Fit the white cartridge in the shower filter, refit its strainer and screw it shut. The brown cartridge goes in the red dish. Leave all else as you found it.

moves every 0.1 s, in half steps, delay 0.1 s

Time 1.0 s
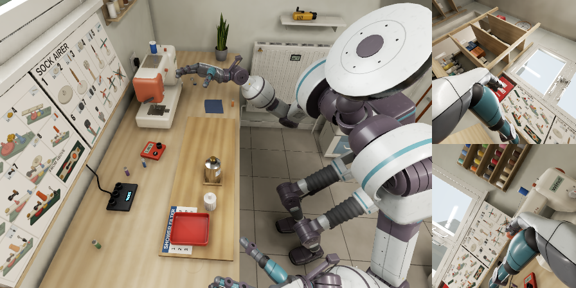C547 R475645478447490416416492553119t521486652i530630654m506630655e611731518 L512648291417489555546543578119t521513652i530370654m506370654e653742302

hold
R500496500 L500496500
R500488500e503486507 L500488500e500488498
R500478500e506472511 L500476500e503476496
R502468500e506462511 L502466500e503466496
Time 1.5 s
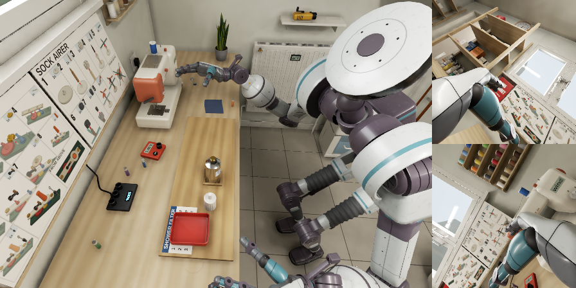C547 R475642478447490416416491553119t521486652i530630654m506630655e611728519 L512645291417489555546543578119t521513652i530370654m506370654e652739301

R502460500e503458509 L502460500e500464498
R500450500e496454510 L500452500e494460499
R500446500e492452509 L500446500e488460498
R500448500500500502500e494456509 L500448500500500502500e490460498
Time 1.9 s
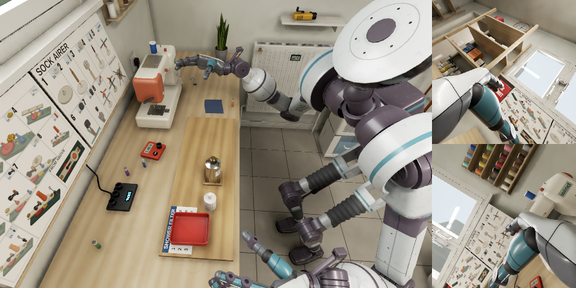C547 R475632478448489416416492553119t521486652i530630654m506630655e611719521 L513635291417489555546543578119t521513652i530370654m506370654e651731301

R500454500e497458506 L500454500e494462499
R500458500e497460504 L500458500e496462499
R500460500e498462502 L500460500e498462500
R500460500e498462502 L500458500e496462501
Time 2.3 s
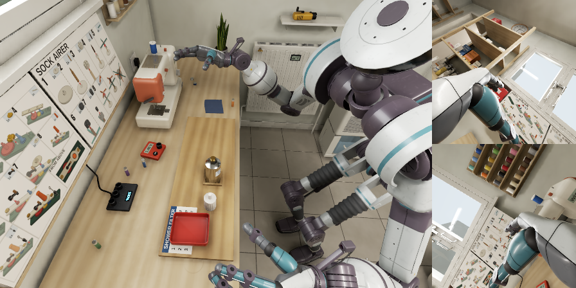C547 R475622478448489416416491553119t521486652i530630654m506630655e610710522 L513625292417488555546544578119t521513652i530370654m506370654e650723300

R500460500e500460502 L500460500e498462502
R500458500e497460504 L500458500e498460500
R500458500e498460502 L500460500e498460500
R500456500e498460502 L500458500e498460502
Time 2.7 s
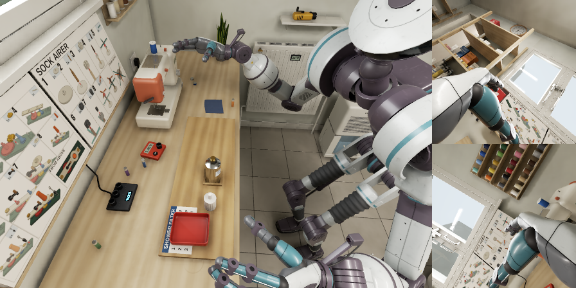C547 R475613478448489416416491553119t521486652i530630654m506630655e610701523 L513616292417488555545544578119t521513652i530370654m506370654e649714300

R500456500e498458502 L500456500e498460502
R500456500e498458502 L500454500e498458500
R500458500e500458502 L500456500e500458500
R500458500e502458500 L500460500e502458500
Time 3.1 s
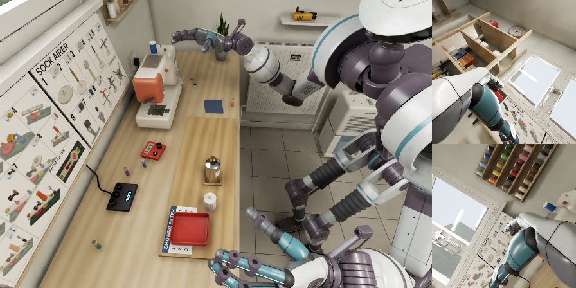C547 R475605478448489416416491553119t521486652i530630654m506630655e609694523 L513607291417488555545544578119t521513652i530370654m506370654e649708300

R502458500e502458500 L500460500e504456503
R502458500e504456501 L500460500e504454503
R500460500e504454501 L500458500e504454501
R498460500e504454501 L500460500e506454501
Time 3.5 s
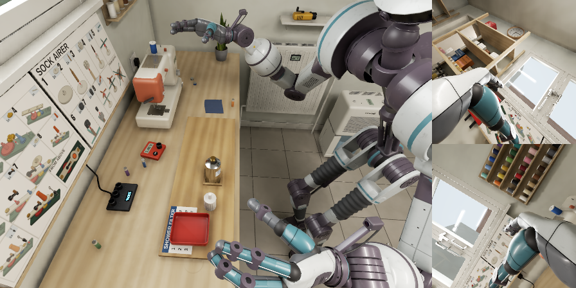C547 R475595478448489416416491553119t521486652i530630654m506630655e610683523 L513597291417488555546544578119t521513652i530370654m506370654e649696301

R498466500e508456499 L500466500e512452502
R500478500e514458498 L500478500e520452503
R500490500500500498500e514470500 L500492500500500498500e518468501
R498502500e508486503 L498502500
